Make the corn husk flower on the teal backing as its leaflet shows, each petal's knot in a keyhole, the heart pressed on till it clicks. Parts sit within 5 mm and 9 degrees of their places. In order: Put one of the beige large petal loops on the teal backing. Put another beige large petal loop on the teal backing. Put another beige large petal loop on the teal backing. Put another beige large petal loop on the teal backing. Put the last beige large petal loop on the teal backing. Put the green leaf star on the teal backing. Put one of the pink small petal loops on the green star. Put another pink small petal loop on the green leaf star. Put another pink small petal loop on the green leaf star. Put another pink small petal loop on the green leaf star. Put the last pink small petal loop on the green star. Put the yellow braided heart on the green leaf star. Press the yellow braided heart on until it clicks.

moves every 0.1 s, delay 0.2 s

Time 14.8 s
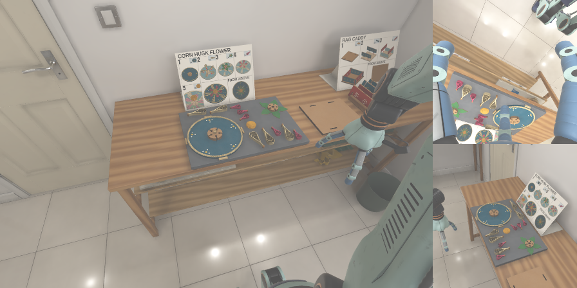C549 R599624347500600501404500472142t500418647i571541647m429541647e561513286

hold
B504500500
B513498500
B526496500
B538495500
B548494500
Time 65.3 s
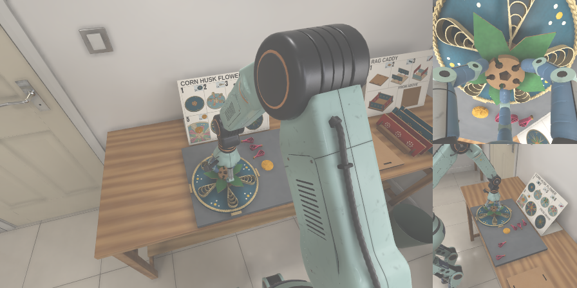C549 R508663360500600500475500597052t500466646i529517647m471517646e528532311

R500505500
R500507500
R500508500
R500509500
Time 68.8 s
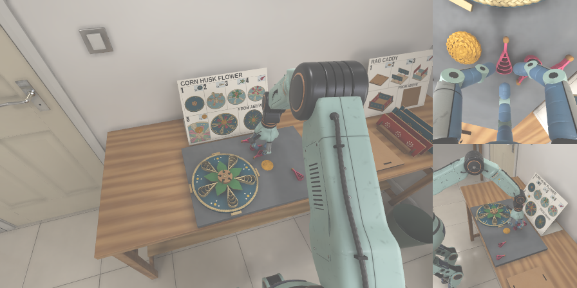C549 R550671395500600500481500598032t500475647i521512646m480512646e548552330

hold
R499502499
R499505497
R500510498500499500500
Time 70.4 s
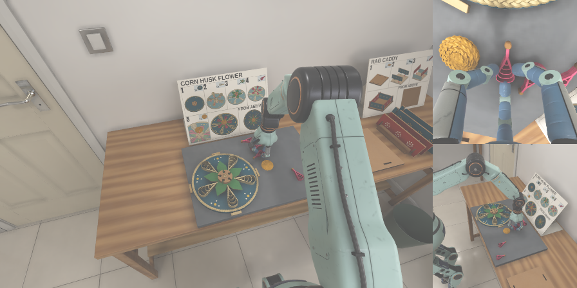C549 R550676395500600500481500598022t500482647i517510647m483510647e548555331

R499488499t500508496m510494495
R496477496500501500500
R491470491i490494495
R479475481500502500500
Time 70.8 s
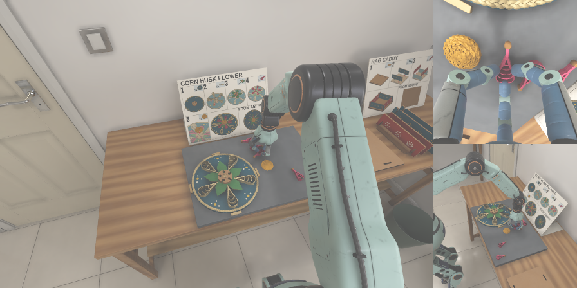C549 R550673394500600500481500598020t500483646i516510646m484509646e548553330

R467485470500503500500
R459493462500504500500
R457498460499504500500
R460500464499503500500
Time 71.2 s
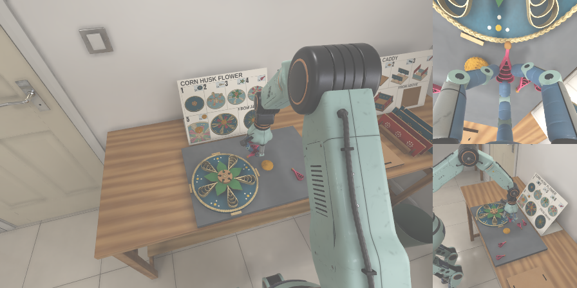C549 R539664384500600501484499599020t500483646i516509646m484509646e544542323

R467502470499503500500
R480505481
R491506491
R497504498500500501500
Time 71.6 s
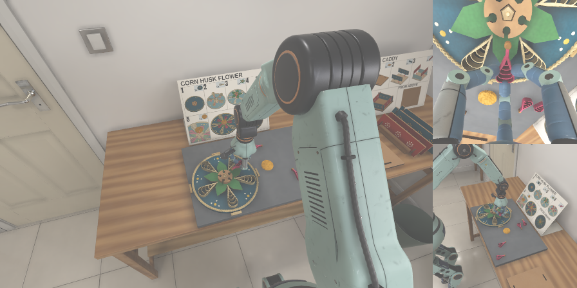C549 R523664370501600500489500599020t500483646i516509646m484509646e535535316

R499502500
hold
hold
R500501500
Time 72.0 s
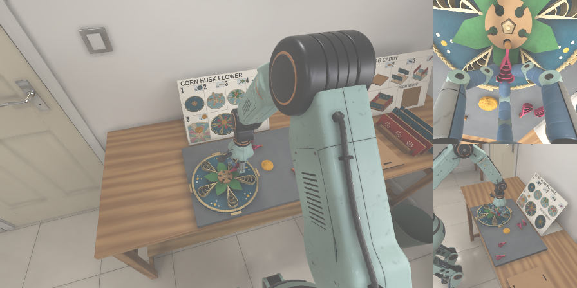C549 R522666368500600500489500599020t500483646i516509646m484509646e534535316

R500502499
R500502499
R500503500
R500504500i491493495
R500504500
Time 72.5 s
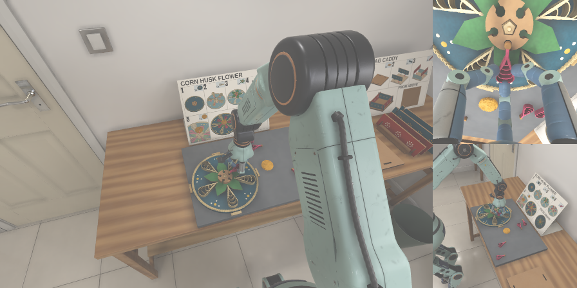C549 R522666368500600500489500599020t500483646i516509646m484509646e534535316

R500505500
R500506500
R500506500
R500504500
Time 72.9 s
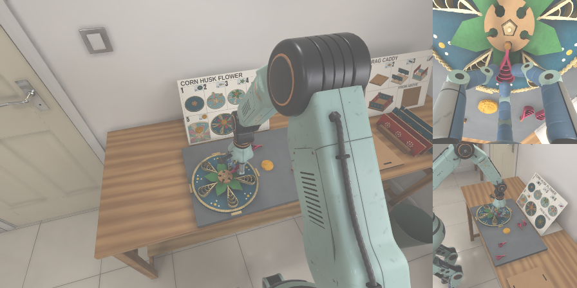C549 R522668368500600500489500599020t500483646i516509646m484509646e534536317

hold
hold
R500500500t500506498i493495497m507496497
Rt500502499i498498499m503499499
Rt500499500i501501500m499501500
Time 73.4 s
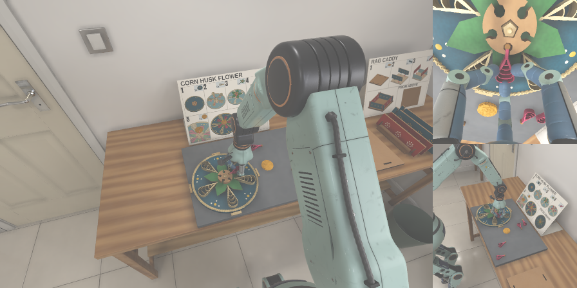C549 R522670368500600500489500599020t500482646i516509646m484509646e533538318

Rt500497500i503502500m497502500
Rt500496500i503502500m496502500
hold
Rt500497500
hold
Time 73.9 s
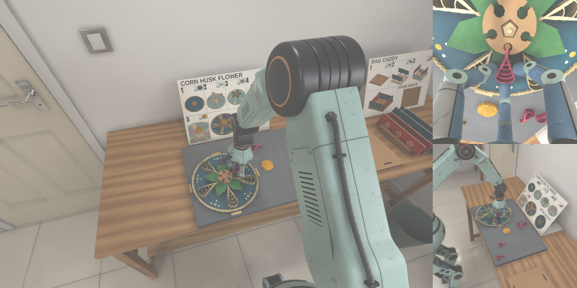C549 R522670368500600500489500599027t500479646i519511646m481511646e533538318

R500499500
R500495500t500499500
R501490500500501500500t500498500i502501500m498501500
R508485499500507500500
R519484498500514500500
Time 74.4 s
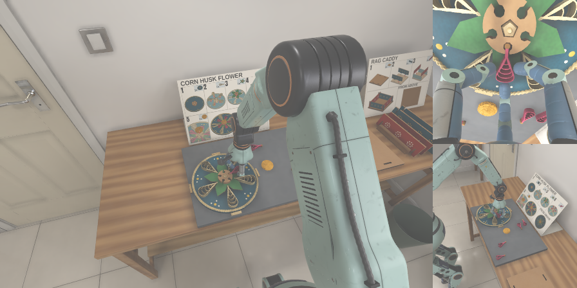C549 R522669368500600500489500599031t500477646i520511647m480512646e534537317

R534489497500525500500
R548496496500536500500
R555500496500541500500
R558501496499543499500
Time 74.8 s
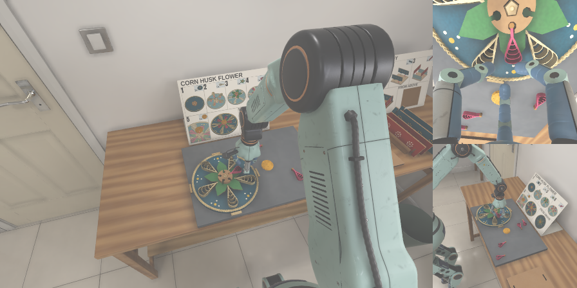C549 R530663367500600500512500599034t500475646i522512647m478513646e538532314

R557500495499543499500
R558500495500543499500
R557501495500543499500
R555504495500542499500
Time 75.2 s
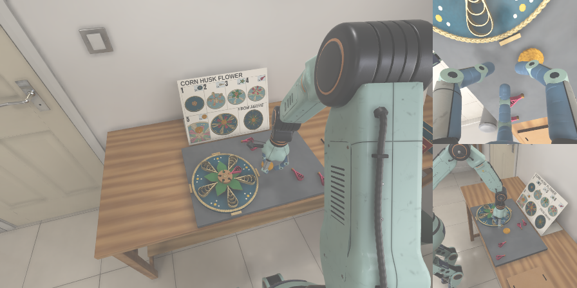C549 R555663365500600500569501572035t500475646i522512647m478513646e550531314

R551512496500539499500
R543519497500532499500
R526517498500519499500
R511511499500508499500
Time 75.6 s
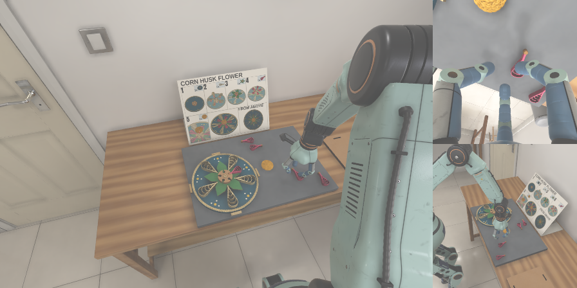C549 R579666364499600500599501517035t500475646i522512647m478513646e562533315

hold
hold
hold
R499503501
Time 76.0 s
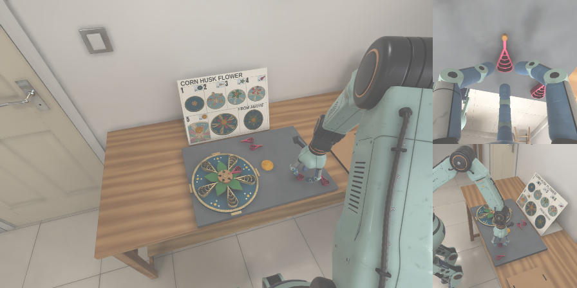C549 R587671363500600500600500498035t500475646i522512647m478513646e567537317

R498506503
R498510502
R499513501
R500512500
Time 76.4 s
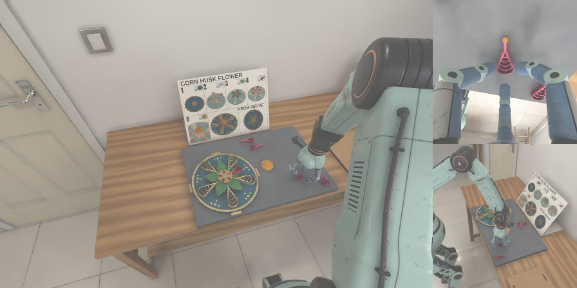C549 R586672363500600500600500499035t500475646i522512647m478513646e567538318

R500508500t500505500i496498500m504498500
hold
R500501500t500505500i496498500m504498500
Rt500505500i496497500m504498500
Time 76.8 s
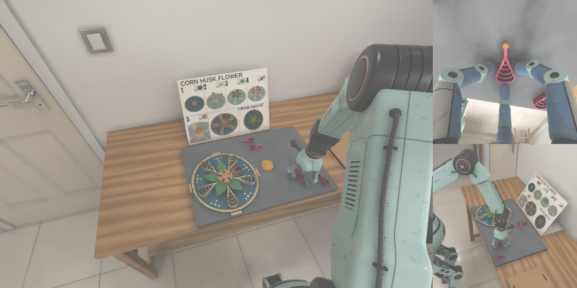C549 R586677364500600500600500499033t500476646i521512647m478513646e567541321

Rt500505500i496498500m504498500
Rt500505500i496498500m504497500
Rt500501499i497499499m502498499
Rt500504497i493496496m506496496
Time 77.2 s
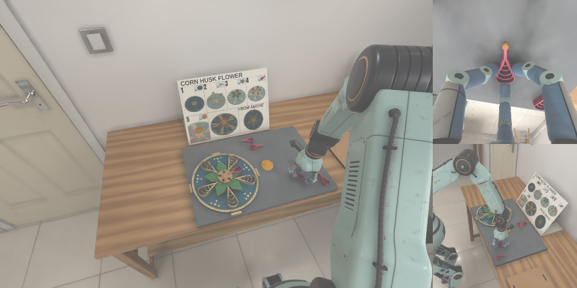C549 R586677364500600500600500499023t500482647i517510647m483510647e567541321

Rt500507496i489494494m510494494
Rt500509496i489493494m511494494
R500499500i490494495
R500494500
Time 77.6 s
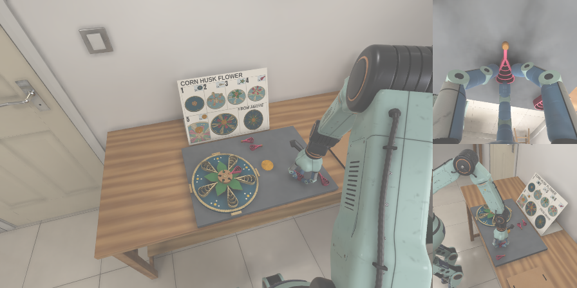C549 R586677364500600500600500499021t500482646i516509646m484509646e567541321

R499488500m510495496
R495477499
R487468497501498500500
R470472494500495500500
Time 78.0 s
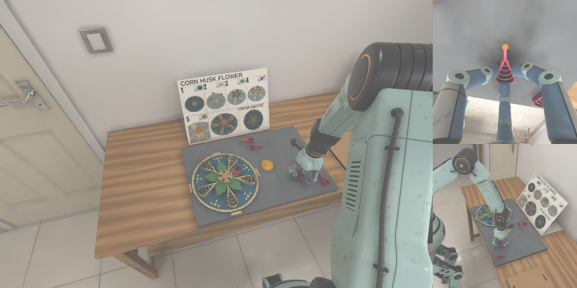C549 R586674364500600500600500499020t500483646i516509646m484509646e567540319

R454483491500492500500
R444492489500491500500
R441497487499491501500
R440500487499490501500
